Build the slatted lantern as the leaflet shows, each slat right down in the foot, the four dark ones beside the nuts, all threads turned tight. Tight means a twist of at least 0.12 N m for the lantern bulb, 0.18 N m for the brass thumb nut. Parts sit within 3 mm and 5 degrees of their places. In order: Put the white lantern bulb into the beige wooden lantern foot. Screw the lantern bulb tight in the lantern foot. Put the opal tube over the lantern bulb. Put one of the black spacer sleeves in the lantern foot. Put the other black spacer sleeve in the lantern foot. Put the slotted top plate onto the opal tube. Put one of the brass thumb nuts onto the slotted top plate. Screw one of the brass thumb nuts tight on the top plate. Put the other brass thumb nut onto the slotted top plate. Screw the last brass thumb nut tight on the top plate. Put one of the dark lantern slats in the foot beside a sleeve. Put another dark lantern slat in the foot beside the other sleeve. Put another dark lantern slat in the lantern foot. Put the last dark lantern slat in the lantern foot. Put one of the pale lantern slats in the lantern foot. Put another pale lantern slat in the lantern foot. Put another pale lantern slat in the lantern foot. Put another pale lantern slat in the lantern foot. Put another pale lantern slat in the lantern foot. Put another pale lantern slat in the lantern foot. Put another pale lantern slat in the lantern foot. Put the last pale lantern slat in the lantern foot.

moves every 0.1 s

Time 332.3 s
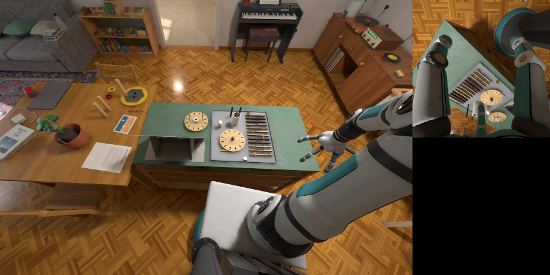C559 R632665328500600500402500521158t500410647i585472647m553573647r447573647l415472647e577533277

R500499499
Ri502499499l498499499
Ri510497495l490497495
Ri519494489l481494489
Ri518494489l482494489
Ri516495489l484495489
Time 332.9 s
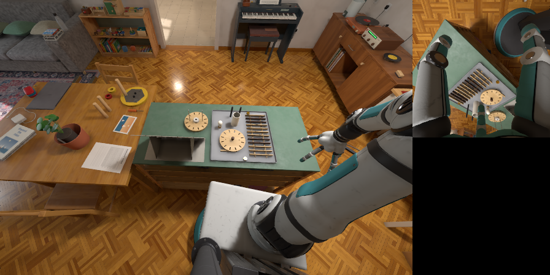C559 R632665328500600500402500521158t500410647i603467637m553573647r447573647l397467637e577534277

Ri512496491l488496491
Ri507498494l493498494
Ri504499496l496499496
hold
B503504500
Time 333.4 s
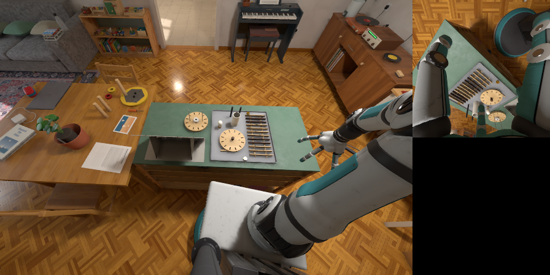C559 R632665328500600500402500521158t500410647i612464629m553573647r447573647l388464629e577534277

B510514500
B520527500
B527537500
B529540500
B526537500
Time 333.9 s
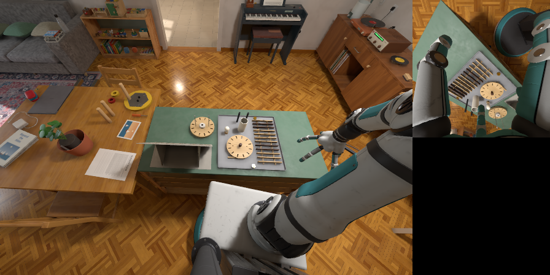C559 R632665328500600500402500521158t500410647i612464629m553573647r447573647l388464629e579533274

B520527500
B510514500
hold
hold
hold
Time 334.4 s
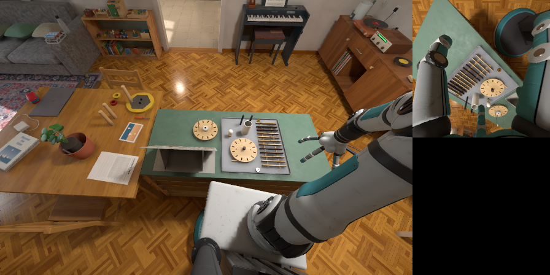C559 R632665328500600500402500521158t500410647i612464629m553573647r447573647l388464629e576533277

R498500502
hold
hold
hold
hold
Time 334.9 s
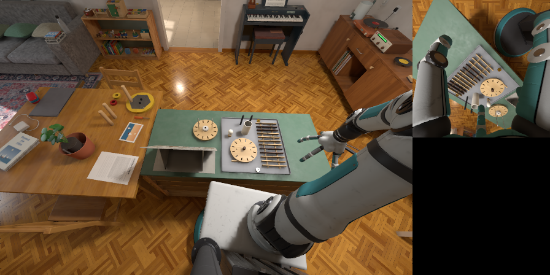C559 R632665328500600500402500521158t500410647i612464629m553573647r447573647l388464629e577534277

R490504508500501500500t500503500m499498500r501498500
R478510518500502500500t500506500m497495500r503495500
R466516528500503500500t500509500m495493500r505493500
R459520534500504500500t500510500m494492500r506492500
R455521538501505500500t500510500m494492500r506492500
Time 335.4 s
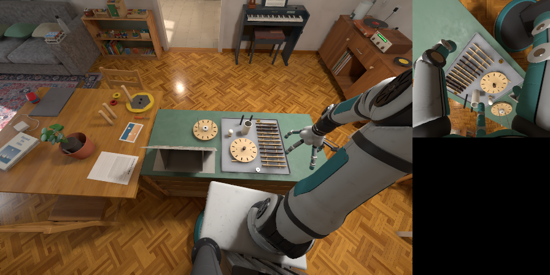C559 R617673341500600499403500526142t500421647i612464629m547564647r453564647l388464629e575536284

R455522539501505500500t500507500m493491500r507491500
R455522538501505500500t500505500m494491500r506491500
R454522538501505501500t500505500m494491500r506491500
R454521538501505501500t500506500m494491500r506491500
R455521539501505500500t500507500m493491500r507491500
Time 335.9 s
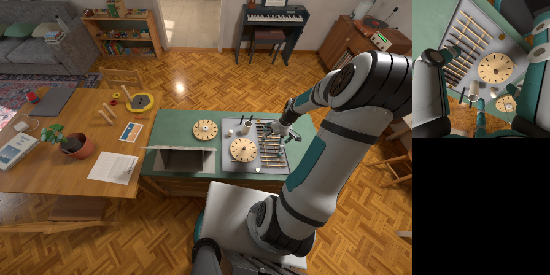C559 R592685363500600499406501535115t500431647i612464629m538551647r462551647l388464629e570543301

R455522539501505500500t500508500m493491500r507491500
R455522539501504501500t500508500m493491500r507491500
R455522539501504501500t500508500m493491500r507491500
R455522539501505501500t500508500m493491500r507491500
R455522538501505501500t500508500m493490500r507491500
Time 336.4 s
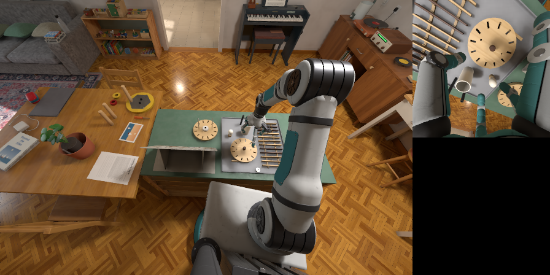C559 R568697384500600499410500543085t500443647i612464629m528538647r472538647l388464629e560555318

R455521538501505500500t500509500m497495500r503495500
R456522538501505500500t500510500m497496500r503496500
R459522535501504501500t500511500
R469523527501503501500t500501499m498498499r502498499
R479522518501502501500t500508498i499500501m495493498r505493498l501500501
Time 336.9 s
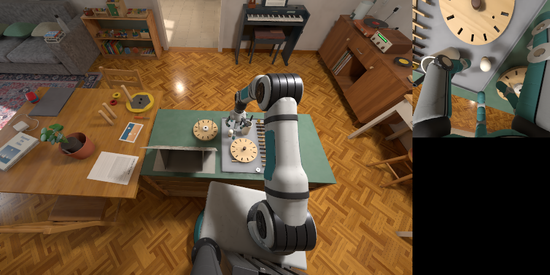C559 R547710402500600499413501550068t500454647i612464629m523532647r477533647l388464629e549573330

R490518509t500502500i501500500m500499500r500499500l499500500
R498512503501501500500t500504500m501501500
R501505500t500502500i500500501m500501500r500501500l500500501
Rt500502500i499500501m501502500r499502500l501500501
hold
hold
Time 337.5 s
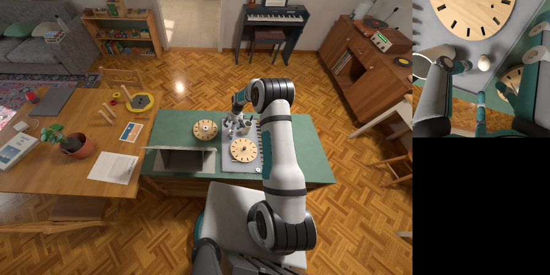C559 R545715404500600500414500551064t500460646i613463629m523532646r477532646l387463629e547579333

hold
R501499498
R502498498
R502498498
hold
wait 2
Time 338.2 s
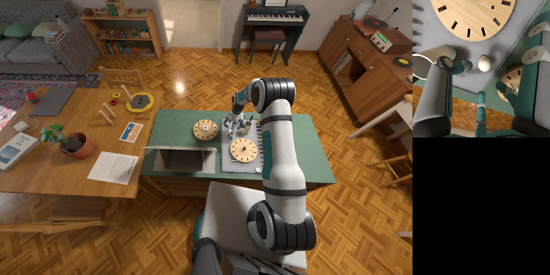C559 R545715404500600500414500551064t500460646i613463629m523532646r477532646l387463629e548578333

R500506497t500503500m498498500r502497500
R499514496t500504500m498496500r503496500
R498520495t500504500
R497522495t500504500m498496500r503496500
R498521496t500504500m497497500r503496500
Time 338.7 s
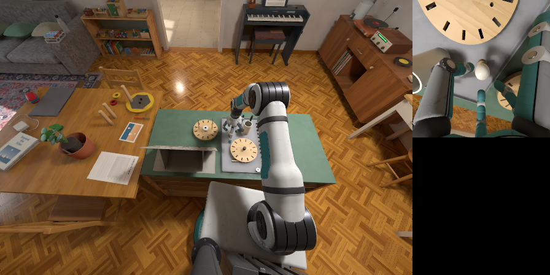C559 R544724402500600500414500551054t500465646i613463629m521528646r480528646l387463629e547583335

R499516497t500504500m497497500r503496500
R500511498500500501500t500504500m497497500r503496500
R501507499t500504500m498497500r503496500
R501504499t500504500m498496500r503496500
R501501499t500504500m498496500r503496500
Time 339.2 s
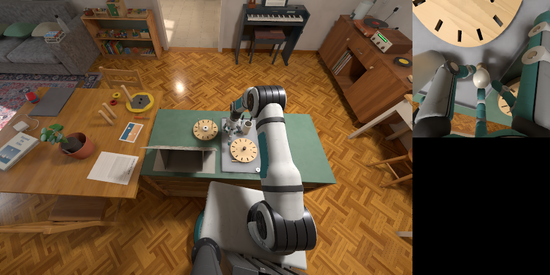C559 R544729402500600500414500551041t500472646i613463629m517524646r484522647l387463629e547588336

Rt500504500m497496500r503496500
Rt500504500m497497500r503496500
Rt500504500m497497500r503496500
R500499499t500504500m497496500r503496500
Rt500499500r500499500
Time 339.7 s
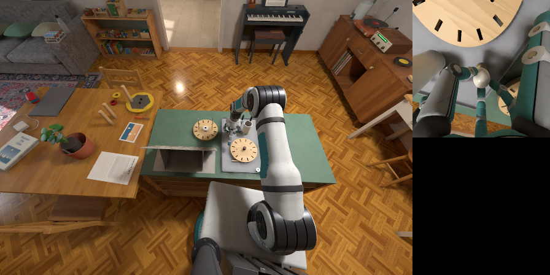C559 R544729402500600500414500551031t500476647i613463629m514520647r487518647l387463629e547588336

Rt500503499m499498499r502497498
Rt500508496i497501502m496495497r505494496l503501502
Rt500513494i494502505m495493495r507492495l506502505
R501498499t500510495i494502505m496495496r505493496l506502505
R501497499i494502505l506502505
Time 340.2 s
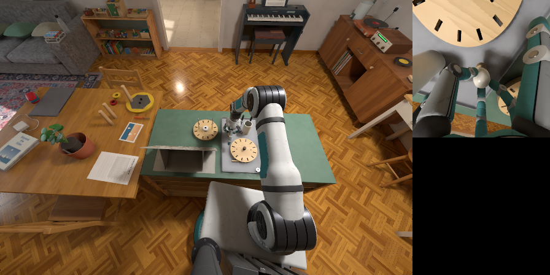C559 R544729402500600500414500551030t500477646i607465634m514519646r488518647l393465634e547588336

R501492499t500508496i494502505l506502505
R501485499i494502505l506502505
R499475499i494502504l506502504
R498467499500501500500i494502504m495494497l506502504
R494454501500503500500t500509496i494502504l505502503
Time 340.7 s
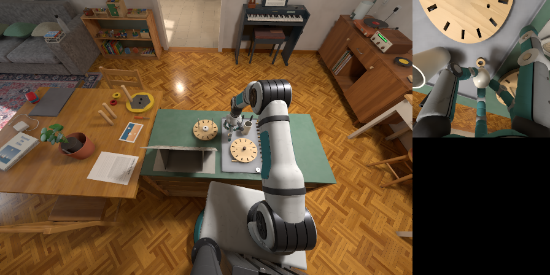C559 R543717402500600500415500552030t500477646i599468640m514519646r487518646l401468640e547581334

R491444501500504500500i494502503r505492496l506502503
R489437502500505500500t500510495l505502503
R487436502499506500500t500511495m494492496r506491495l505502503
R479445504499508500500t500512494i496501502r507490494l505501502
R469457507500510500500i496501502l503501501
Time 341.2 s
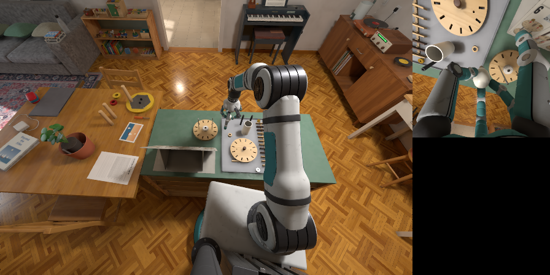C559 R534686405500600500422500562029t500477646i592470644m514519646r487517646l409471644e543563324

R456474510500512500500l502500501
R445489513499514500500l501500501
R441504513499515500500
R445514512500514501500
R457524509501511501500
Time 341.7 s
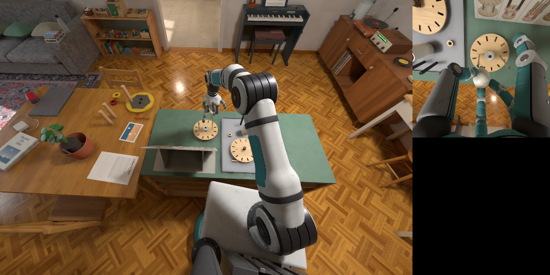C559 R505686412500600499440501580029t500477646i589471645m514519646r488517646l411471645e531570326

R469529506501508501500
R482525503501505501500
R492517501
R498509500500501500500
R500505499
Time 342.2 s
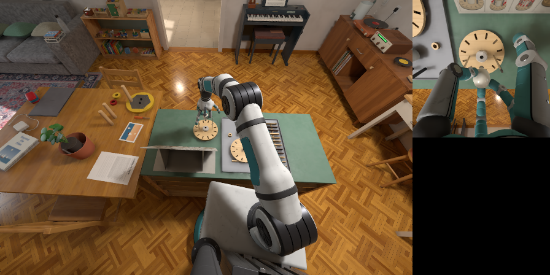C559 R498697413500600499445501584029t500477646i589471645m514519646r488517646l411471646e525581330

hold
R501499498501500501500
hold
hold
R502505500
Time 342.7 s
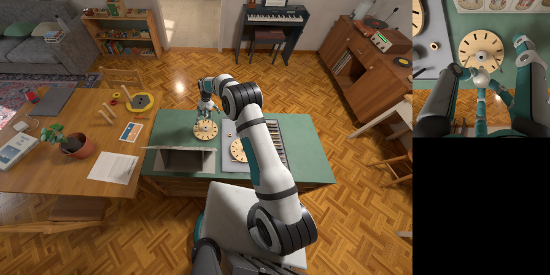C559 R498697413500600500445500584029t500477646i589471645m514519646r488517646l411471646e525581330

R501512501
R501521500
R501526500
R501531499
R501531499
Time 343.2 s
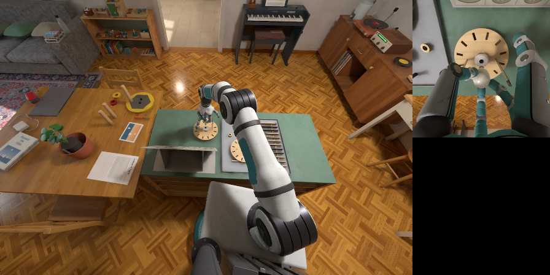C559 R498711414500600500445500584029t500477646i589471645m514519646r488517646l411471646e524590333

R501525499
R501516499
R501507498
R501501498
hold
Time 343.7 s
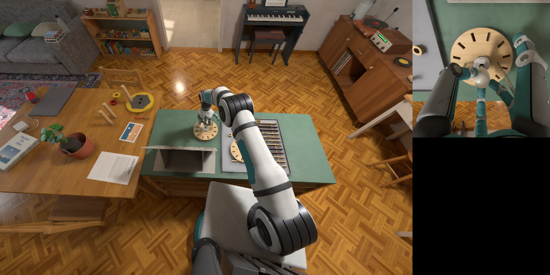C559 R498718414500600500445500584029t500477646i589471645m514519646r488517646l411471646e524596334

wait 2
R501500499
R500501499
R500502499
R501503499
R501504499
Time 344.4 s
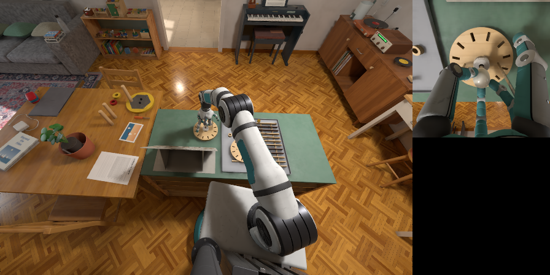C559 R498719414500600500445500584029t500477646i589471645m514519646r488517646l411471646e524597335

R501505499
R500505498500500499500
R501504498
R500503499
R501503499
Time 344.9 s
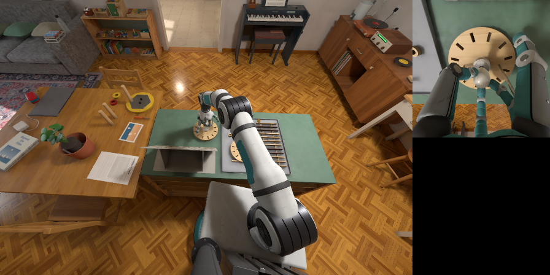C559 R498722414501600500445500584029t500477646i589471645m514519646r488517646l411471646e523599335

R501498499
hold
hold
hold
hold
hold
